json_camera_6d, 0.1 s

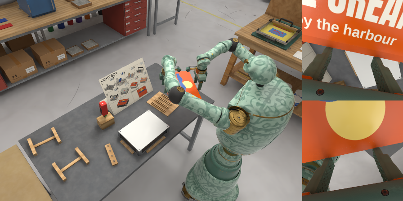R 319 -108 1489, -2 68 73, -17 -72 67, 66. L 90 -89 1454, -8 69 72, 17 72 -67, 66. Base. Camera 1305, 5 -68 -73
{"right": {"position": [0.319, -0.108, 1.489], "rotation": [-0.985, 0.109, -0.132, -0.170, -0.724, 0.669], "gripper": 0.066}, "left": {"position": [0.090, -0.089, 1.454], "rotation": [0.982, -0.069, 0.177, 0.172, 0.723, -0.669], "gripper": 0.066}, "base": [0.000, 0.000, 0.000]}

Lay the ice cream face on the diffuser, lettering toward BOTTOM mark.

{"right": {"position": [0.314, -0.108, 1.487], "rotation": [-0.983, 0.100, -0.155, -0.178, -0.725, 0.665], "gripper": 0.066}, "left": {"position": [0.097, -0.091, 1.454], "rotation": [0.981, -0.097, 0.170, 0.187, 0.721, -0.667], "gripper": 0.066}, "base": [0.014, 0.005, 0.051]}
